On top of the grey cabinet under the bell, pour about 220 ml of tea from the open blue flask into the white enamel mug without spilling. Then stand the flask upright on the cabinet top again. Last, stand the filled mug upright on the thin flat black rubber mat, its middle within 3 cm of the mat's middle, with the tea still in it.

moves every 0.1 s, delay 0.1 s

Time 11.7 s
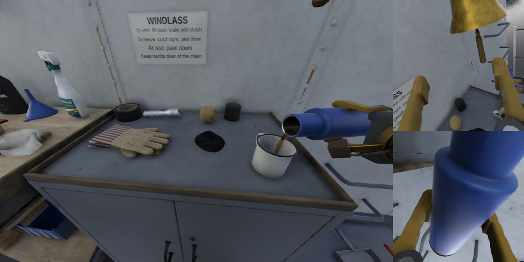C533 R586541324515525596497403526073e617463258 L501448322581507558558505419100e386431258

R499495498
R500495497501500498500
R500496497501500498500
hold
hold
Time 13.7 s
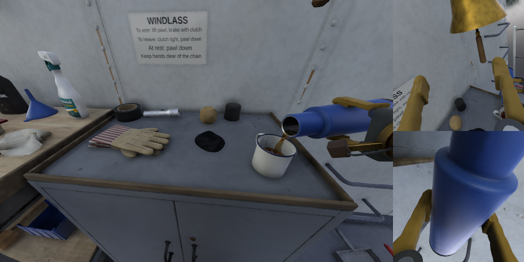C533 R586539324516523596490404525073e616462259 L501448322581507558558505419100e386431258

hold
hold
hold
hold
hold
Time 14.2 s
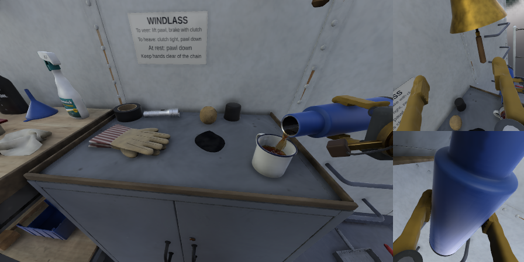C533 R586538324516523596489404525073e616461259 L501448322581507558558505419100e386431258

hold
hold
hold
hold
hold
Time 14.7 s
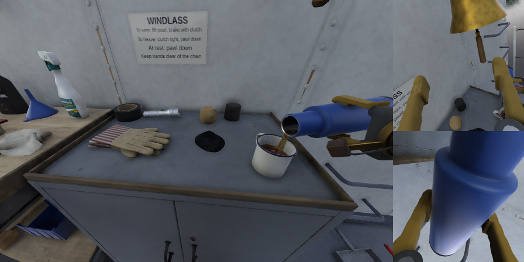C533 R586538324516523596489404525073e616461259 L501448322581507558558505419100e386431258

hold
hold
hold
hold
hold
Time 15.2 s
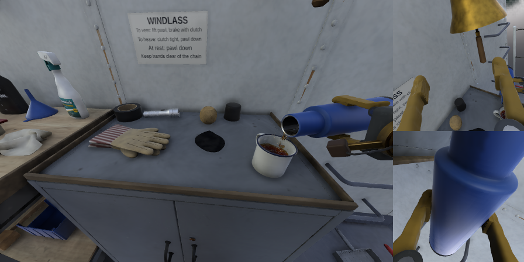C533 R586538324516523596489404525073e616461259 L501448322581507558558505419100e386431258

hold
R501503498500500503500
R502508498499500508500
R503515498498500514500
R502519498497500519500
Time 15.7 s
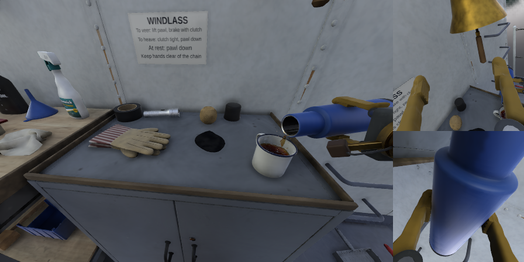C533 R586539324516524596492404525073e617462258 L501448322581507558558505419100e386431258

R502516498497500522500
R500509497496500523500
R498498497496500523500
R496489500497500523500
R494484507498501523500
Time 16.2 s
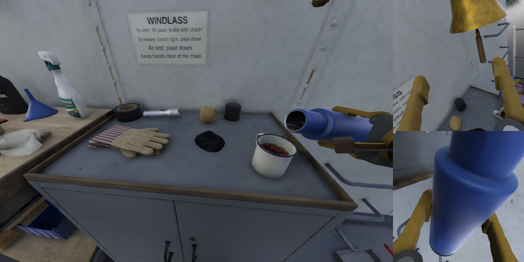C533 R586545324508532594521407530073e622465252 L501448322581507558558505419100e386431258

R492482516499503524500
R491482523499504523500
R490482527500505523500
R490482529500505523500
R490482529500506523500
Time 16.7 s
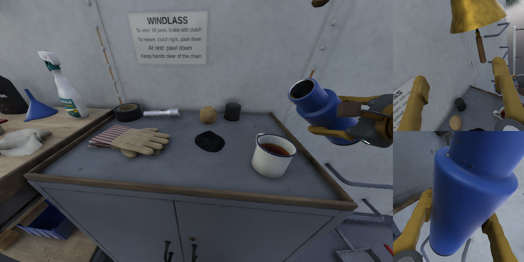C533 R583539331500536593552420531073e625463247 L501448322581507558558505419100e386431258

R490483529500506523500
R489483529500506523500
R488485530501505524500
R487486531501505524500
R487488532500506523500
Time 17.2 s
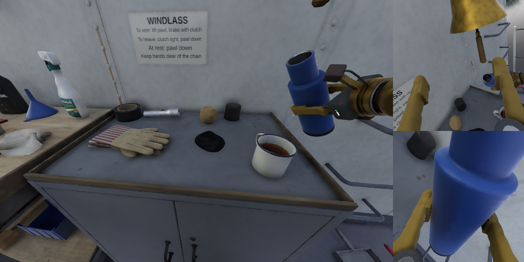C533 R579533343496536593575440526073e624463250 L501448322581507558558505419100e386431258

R486489533500506523500
R484491533500506523500
R483493534500505523500
R483493534500505523500
R484495534500506523500
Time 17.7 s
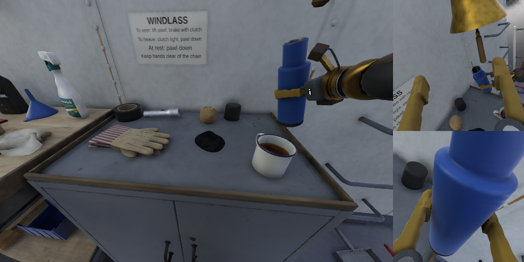C533 R573529359491534594594471519073e619467256 L501448322581507558558505419100e386431258

R488503530500505521500
R493514525501504517500
R500525516501503511500
R506531508
R506529501
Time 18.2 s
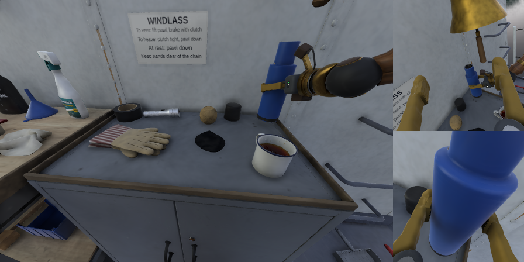C533 R569532371488531594599498513073e614476263 L501448322581507558558505419100e386431258

R504523498
R501513497
hold
hold
hold
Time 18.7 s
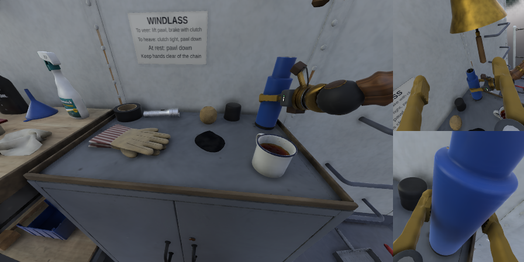C533 R570541372489530595599500512073e613483263 L501448322581507558558505419100e386431258

hold
hold
hold
hold
hold
